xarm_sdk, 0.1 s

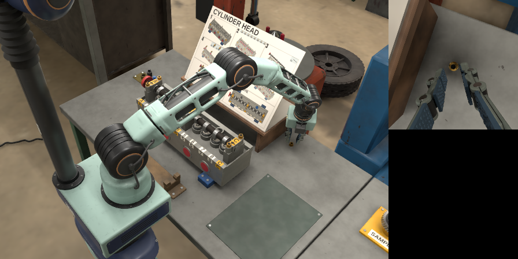R 704 -89 54, 22 17 -96, 61 -79 0, 26. Base. Camera -250 -600 1120, 46 53 -71, 75 -66 0
arm.set_servo_cartesian([703.6, -88.6, 53.8, -179.8, -16.0, 37.4])
arm.set_gripper_position(157)
base.move(0.0, 0.0, 0.0)

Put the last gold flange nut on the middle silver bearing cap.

arm.set_servo_cartesian([704.4, -88.8, 53.1, -179.9, -16.1, 37.3])
base.move(0.0, 0.2, 0.0)
